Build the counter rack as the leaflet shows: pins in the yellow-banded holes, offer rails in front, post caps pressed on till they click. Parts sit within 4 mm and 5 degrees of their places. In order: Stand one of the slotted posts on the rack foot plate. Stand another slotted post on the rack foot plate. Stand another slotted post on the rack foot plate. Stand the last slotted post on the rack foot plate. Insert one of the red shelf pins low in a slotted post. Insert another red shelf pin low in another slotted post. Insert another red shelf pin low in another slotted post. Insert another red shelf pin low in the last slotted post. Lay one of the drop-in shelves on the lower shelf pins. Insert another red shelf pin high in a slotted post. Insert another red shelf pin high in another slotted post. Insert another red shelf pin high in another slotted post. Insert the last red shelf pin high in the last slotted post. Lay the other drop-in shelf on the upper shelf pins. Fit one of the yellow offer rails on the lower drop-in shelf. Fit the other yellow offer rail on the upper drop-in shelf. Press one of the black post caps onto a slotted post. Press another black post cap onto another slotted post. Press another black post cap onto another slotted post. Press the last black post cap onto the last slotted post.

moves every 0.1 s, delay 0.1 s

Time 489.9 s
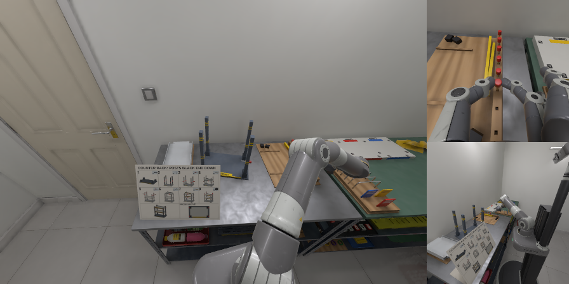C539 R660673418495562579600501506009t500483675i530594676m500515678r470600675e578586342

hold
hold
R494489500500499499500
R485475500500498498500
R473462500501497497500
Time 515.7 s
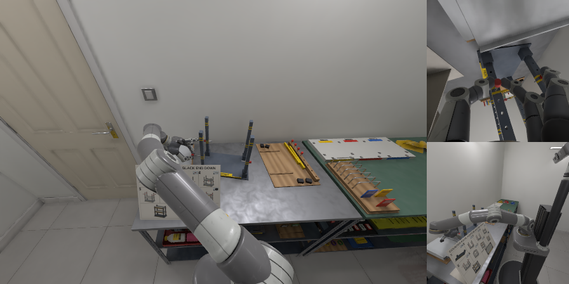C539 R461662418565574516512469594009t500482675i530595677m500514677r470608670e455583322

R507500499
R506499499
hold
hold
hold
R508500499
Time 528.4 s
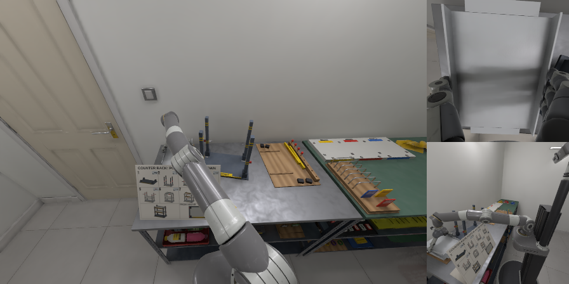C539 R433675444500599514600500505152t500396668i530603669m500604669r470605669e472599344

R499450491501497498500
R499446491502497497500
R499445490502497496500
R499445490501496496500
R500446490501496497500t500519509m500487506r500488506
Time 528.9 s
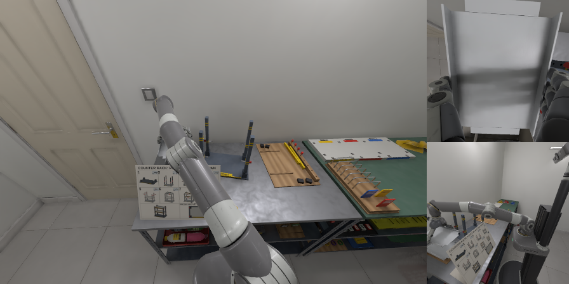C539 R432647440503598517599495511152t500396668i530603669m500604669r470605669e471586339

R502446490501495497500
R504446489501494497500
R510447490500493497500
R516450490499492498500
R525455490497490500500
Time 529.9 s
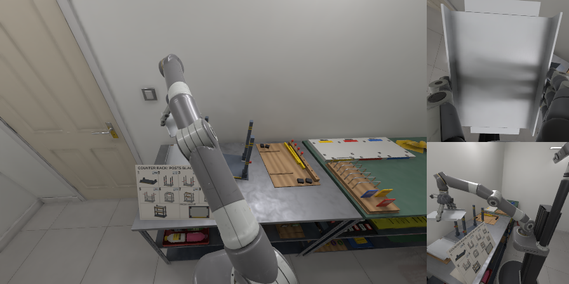C539 R453604431498599513590496544152t500395668i530603669m500604670r470604669e484564333

R540495500495489502500
R539497502496489501500
R540497503497489500500e516499505
R541498506499488499500e515500506
R543500511501487496500
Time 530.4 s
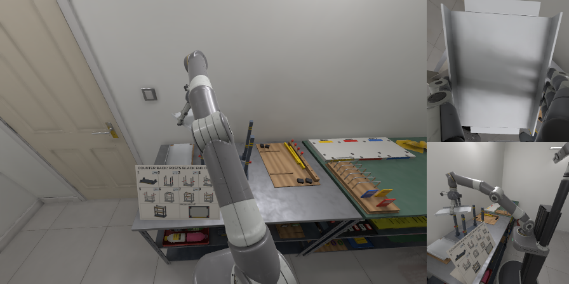C539 R474602432493600505577502563152t500395668i530603669m500604670r470604669e495559334

R545500514503486494500
R543501513504485495500
R539500509505485496500
R530499503503484498500
R522497497501483501500
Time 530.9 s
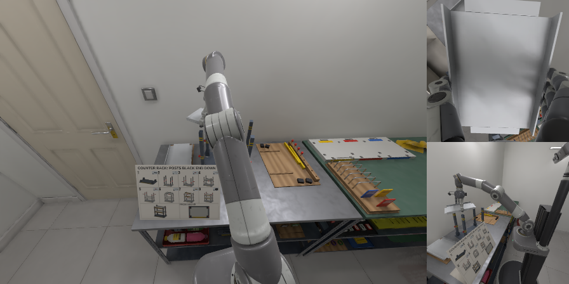C539 R497603438498600510555493583152t500395668i530603669m500604670r470604669e503557335

R516497493499483503500
R512497490498484504500
R509499488498485504500
R507502488497486504500
R506508491497489503500
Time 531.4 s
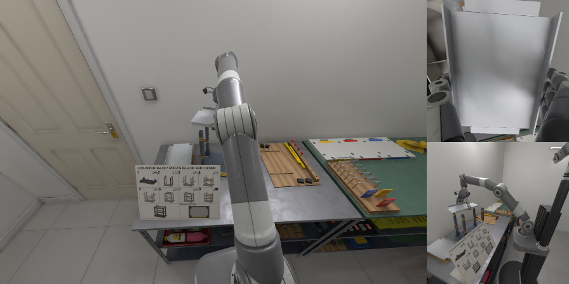C539 R504603433490599506526497596152t500395668i530603669m500604670r470604669e510552332

R505511495498493502500
R502507497
hold
hold
R500499500500500500500
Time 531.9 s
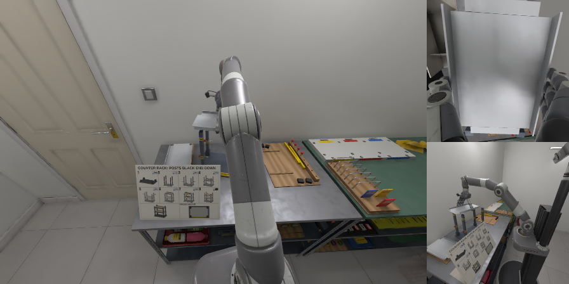C539 R506607431487599502517500598152t500395668i530603669m500604670r470604669e512551332

R502499500
R511499497499499502500
R520500495499499503500
R525501495499500504500
R522501495498500504500
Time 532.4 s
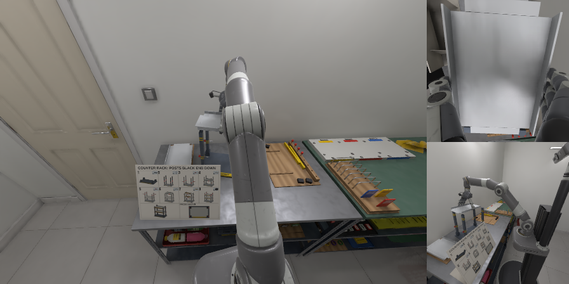C539 R511607430484599501516502599152t500395668i530603669m500604670r470604669e514550332

R513501497
R504502499
R499503499t500518508m500487506
R499503500
R501502502
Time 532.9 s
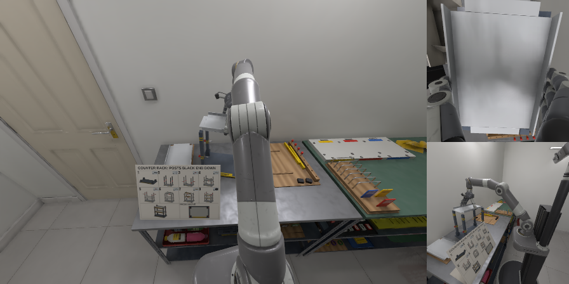C539 R516609429481598499516504599152t500395668i530603669m500604670r470604669e518549332

R501501504
R501502503
R501503500
R502501496
R503500494
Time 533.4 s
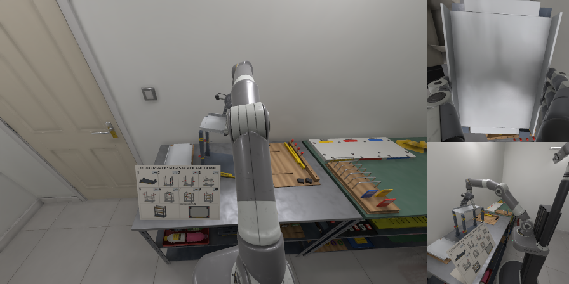C539 R516611430481598499516504599152t500395668i530603669m500603670r470604669e518551333

R503501496
R501503499
R501502502
R501501504
R501501503
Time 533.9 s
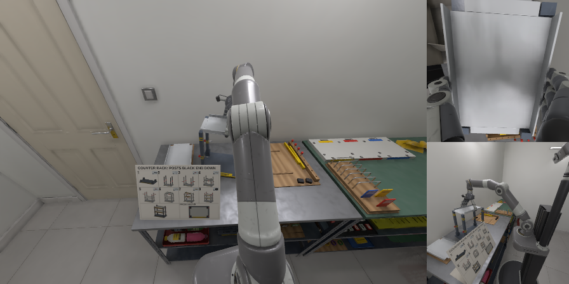C539 R517612429481598499516504599152t500395668i530603669m500603670r470604669e518549332

R500503501
R498505498502500497500
R497506497504500495500
R497502497
hold
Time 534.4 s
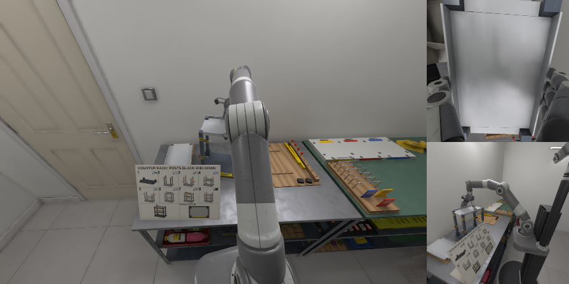C539 R517615429485599502516500599152t500395668i530603669m500603670r470604669e516548330

hold
hold
R499512499500500499500
R500526500
R500534500
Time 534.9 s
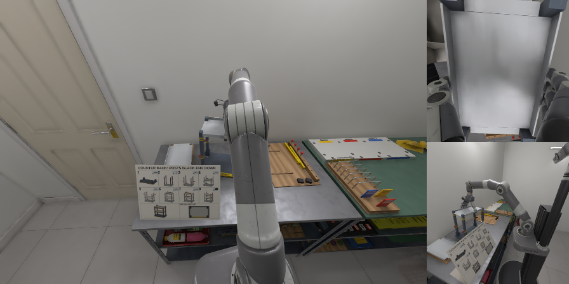C539 R516619429486599502516500599152t500395668i530603669m500603670r470604669e516548330

R500534500
R500533499
R500533499e494505504
R500533500
R500534500
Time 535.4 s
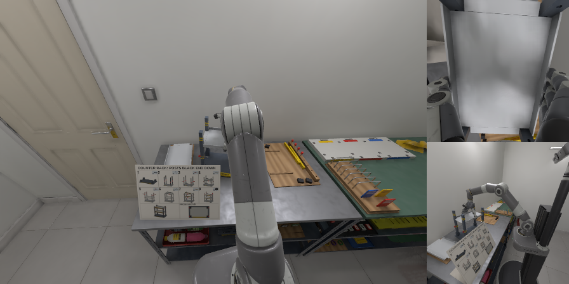C539 R516639429486599502516500599152t500395668i530603669m500603670r470604669e514550332

R501533500
R501532499
R500525499
R499518499
R500512500
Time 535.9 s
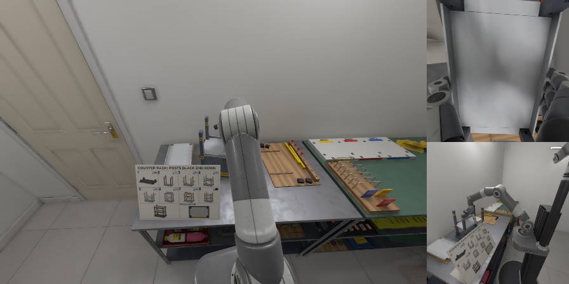C539 R517656429486599502516500599152t500395668i530603669m500603670r470604669e513554335

R500508500
hold
R500500499
hold
hold
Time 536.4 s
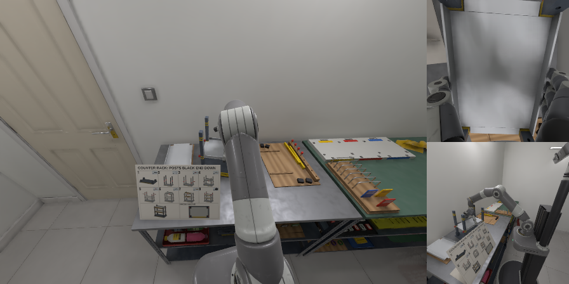C539 R516659430486599503516500599152t500395668i530603669m500603670r470604669e512555337

R500499500
hold
hold
hold
R500500500t500516508i500493504m500489505r500491504
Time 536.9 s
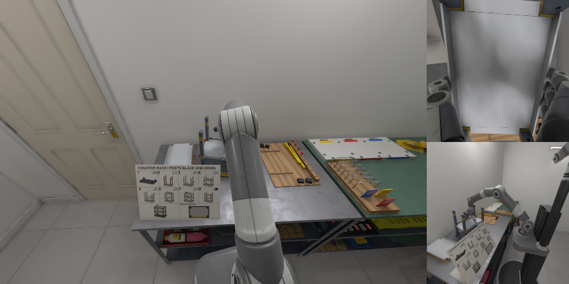C539 R516659430486599503516500599152t500395668i530603669m500603670r470604669e512555337

Rt500506504i500497502m500495503r500496502
Rt500499500i500501500m500501500r500501500
Rt500499498i500502498m500502498r500502498
Rt500498498i500503497m500503497r500503497
Rt500497497i500504497m500504497r500504497
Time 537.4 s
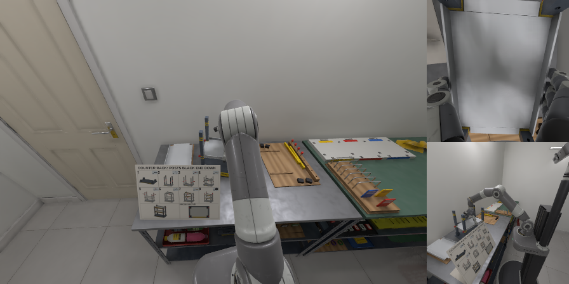C539 R516659430486599503516500599152t500393666i530604669m500605669r470606668e512555337

Rt500494495i500506496m500507495r500506496
Ri500505497
Rt500495497i500504497
Ri500503498
Rt500498499
hold
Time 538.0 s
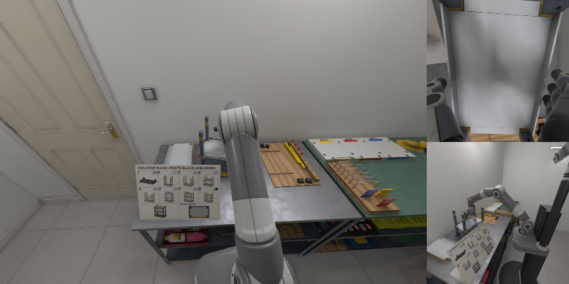C539 R516659430486599502516500599152t500386661i530611664m500612663r470612664e512555337

hold
R500492499
R500483499
R500479499
R500480500
R500487500
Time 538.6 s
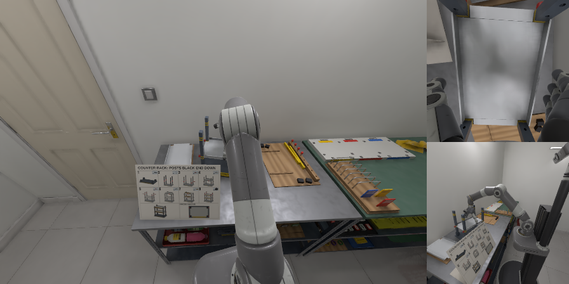C539 R516652429486599503516500599152t500386661i530612664m500612663r470612664e513553335

hold
R500500500
hold
hold
Rt500502502i500503499m500498502r500502499
Rt500508507i500506498m500492507r500506498
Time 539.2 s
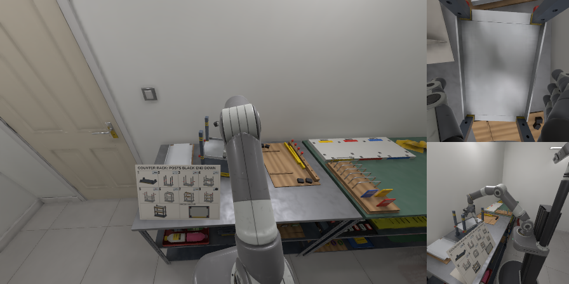C539 R516650429486599503516500599152t500386661i530612663m500612663r470612664e513553334

Rt500516512i500506498m500484512r500509496
Rt500519513i500505498m500481513r500509495
Rt500516510m500485509r500503498
Ri500502499r500503498
Ri500503498
